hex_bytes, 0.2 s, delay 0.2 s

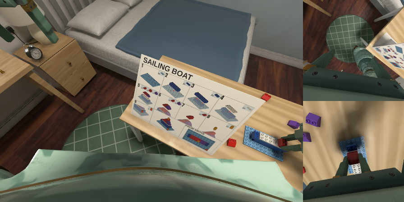R 542 494 65, 0 100 -1, -46 -1 -89, 31. L -311 187 284, 1 100 0, 100 -1 -5, 110. Base. Camera 567, 0 89 46, 100 0 0

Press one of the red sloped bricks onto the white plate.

8077EE7EA76776C7FFFFF800800800800800800000800800800
